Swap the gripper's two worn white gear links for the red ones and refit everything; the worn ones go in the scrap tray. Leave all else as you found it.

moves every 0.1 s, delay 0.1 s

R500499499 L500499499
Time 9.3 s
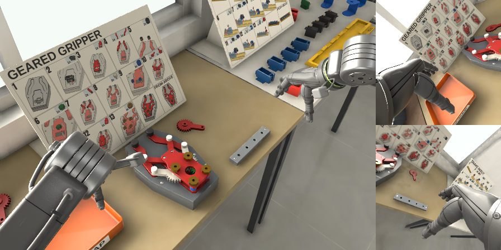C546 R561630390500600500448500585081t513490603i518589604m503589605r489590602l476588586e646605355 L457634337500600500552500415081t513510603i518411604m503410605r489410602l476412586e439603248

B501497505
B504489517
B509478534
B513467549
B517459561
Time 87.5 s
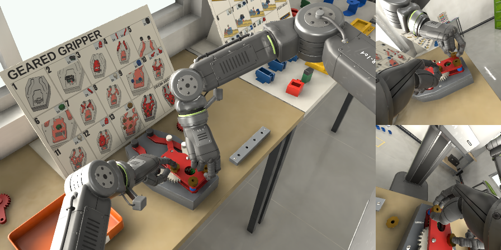C546 R513658365500600500541500409015t513526604i520553605m505554605r491536547l482535543e568593404 L487660355533594509461522411000t527435579i524408602m504467553r492468549l481468546e469623258

R499499498500502500500t499504499i500499500m500498500
R499499498500503500500t500499500i500501500m499500500
R499499498500506500500t500499500i500501500m500501500 Li497507502
R499498499500511500500t500498500i500502500m500502500
R500498499500528500500t499498500i500503500m500503500e519494508
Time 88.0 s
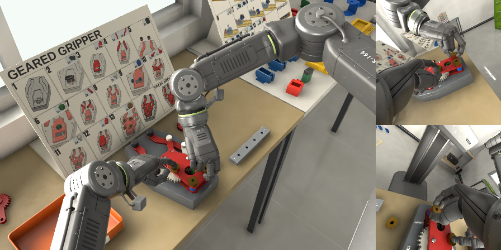C546 R512657365500600501533500406020t514523604i520555605m505556605r491536547l482535543e569593405 L487660355533594509460522411000t527435579i524408602m504467553r492468549l481468546e469623258

R500498499500549500500t499498500i500503500m500502500 Li497507503
R501498500500566500500e546483515
R501498500500574501500t500498500r500499502l500499502
R501497500499572501500t500499500i500501500r500498505l501498503
R500497499499566502500m501501500l500499504e527465499 Li497506502
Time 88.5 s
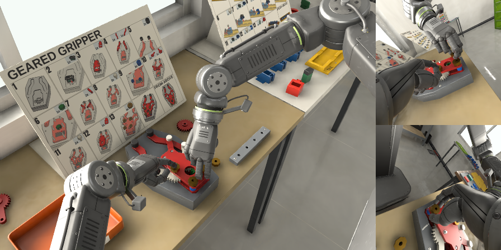C546 R512657365501600503456503410024t513521604i520557605m505558605r491534549l482534545e584586410 L487660355533594509460522411000t527435579i524408602m504467553r492468549l481468546e469623258

R499499498498558502500r500500503e507448486
R500498498498548502500r500501503l500500503e490438475
R502498498498538501500t499499500l501499502e488450477
R503498497498531500500r500500502l501499502e499485494 Li497505502
R503499498499529500500e511520511
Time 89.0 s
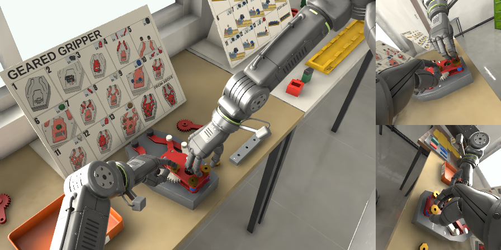C546 R513657364501600500409501460026t513520604i520558605m506559605r491534554l482533549e585568404 L486660355533594509460522411000t527435579i524407602m504467553r492468549l481468546e469623258

R501500499500529500500l500500501e515539519 Li497507502
R500499501501539501500r500500501e511547519
R499499502501554501500
R499499501501568501500e470527500 Li498506501
R498499500500575502500e447504485
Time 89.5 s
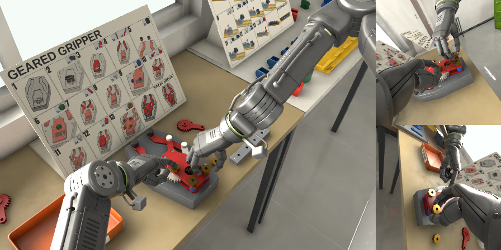C546 R513657365502600500403502525026t512520604i520558605m506559605r491534555l482533550e586583409 L487660355532594509460522411000t527435579i524408602m504467553r492468549l481468546e469623258

R499500499501577502500e430476467
R499500498501577501500e422453446 Li497507502
R500501499502578500500e423442429
R501500501503578499500e433444419
R501499501503564499500e452462434
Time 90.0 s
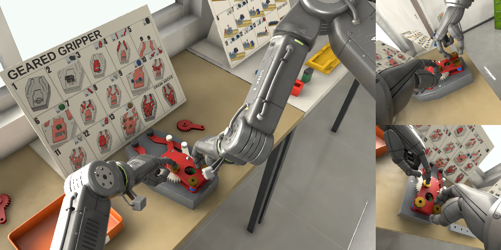C546 R512658364500600498465502594026t512520604i520558605m506559605r491534555l482533550e559568390 L487660355533594509460522411000t527435579i524407601m504467553r492468549l481468546e469623258

R501498501503541500500
hold
Li497507503
R501500500500502499500
Li497508503
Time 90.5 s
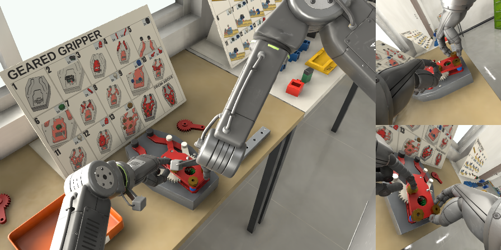C546 R512657365500600501500499600026t512520604i520558605m506559605r491534555l482533550e552563379 L487660355532594509460522411000t527435579i524407602m504467553r492468549l481468546e469623258

Li497507503
hold
Rt500503500i500498500m500497500
R501500500500498500500t500505500i500496500m500495500
R501500500500496500500
R501500500500493500500i499500500m500499500
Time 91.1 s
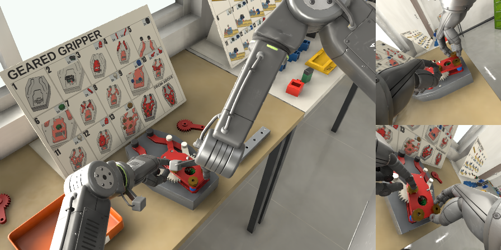C546 R512657364500600500499500600019t512523604i520555605m506556605r491534555l482533550e552563379 L486660355533594509460522411000t527435579i524407602m504467553r492468549l481468546e469623258

R501500500500485500500t501506498i499498499m500498498r500500499l500500499
R501500501500466500500t501509497i499497499m499496498r500500498l501500498 Li497507502
R500499501499446500500i499496499e530498528
R501499500499431500500t500509498i500495499m500495499r500500498l501501498e544506544
R501499499499425500500r500500498l501500498e561526562
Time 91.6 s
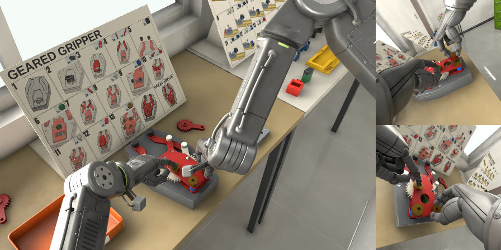C546 R512658364501600500451501587016t514525604i519553604m505554604r491534553l483533548e559562386 L487660355533594509460522411000t527435579i524407602m504467553r492468549l481468546e469623258

R502500499499422501500t499510498r500500498l500500498e574546569
R502500500499422501500t498510497m500494498r500500498l500500498e580559564
R502500502500423502500i499496499r500500498l500500498e575558549
R502500502500426502500r500500498e555536528
R501500502499434503500r500501498l500501498
